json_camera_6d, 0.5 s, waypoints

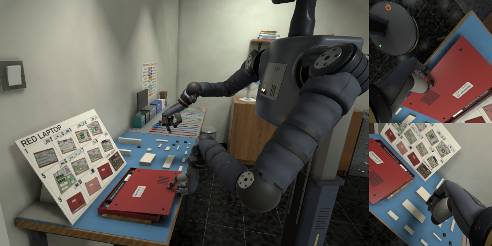R -66 36 1070, -4 96 29, -99 -2 -10, 0, tips 21 44 81, 17 48 124, 6 44 74, -10 40 67, -22 39 60. L -51 248 849, -83 40 38, -43 -90 0, 0, tips 14 -40 124, 21 -54 125, 2 -50 125, -13 -51 120, -27 -56 109. Base. Camera 522, 4 -96 -29
{"right": {"position": [-0.066, 0.036, 1.070], "rotation": [0.093, 0.289, -0.953, -0.995, -0.016, -0.102], "gripper": 0.000, "thumb": [0.021, 0.044, 0.081], "index": [0.017, 0.048, 0.124], "middle": [0.006, 0.044, 0.074], "ring": [-0.010, 0.040, 0.067], "little": [-0.022, 0.039, 0.060]}, "left": {"position": [-0.051, 0.248, 0.849], "rotation": [-0.343, 0.160, -0.925, -0.430, -0.903, 0.003], "gripper": 0.000, "thumb": [0.014, -0.040, 0.124], "index": [0.021, -0.054, 0.125], "middle": [0.002, -0.050, 0.125], "ring": [-0.013, -0.051, 0.120], "little": [-0.027, -0.056, 0.109]}, "base": [0.000, 0.000, 0.000]}

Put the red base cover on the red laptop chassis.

{"right": {"position": [-0.067, 0.037, 1.070], "rotation": [0.093, 0.289, -0.953, -0.995, -0.016, -0.102], "gripper": 0.000, "thumb": [0.021, 0.044, 0.081], "index": [0.017, 0.048, 0.124], "middle": [0.006, 0.043, 0.075], "ring": [-0.010, 0.040, 0.066], "little": [-0.022, 0.039, 0.059]}, "left": {"position": [-0.051, 0.249, 0.850], "rotation": [-0.341, 0.164, -0.926, -0.432, -0.902, 0.000], "gripper": 0.000, "thumb": [0.014, -0.055, 0.116], "index": [0.020, -0.045, 0.121], "middle": [0.004, -0.046, 0.123], "ring": [-0.012, -0.048, 0.119], "little": [-0.028, -0.054, 0.109]}, "base": [0.000, 0.000, 0.000]}
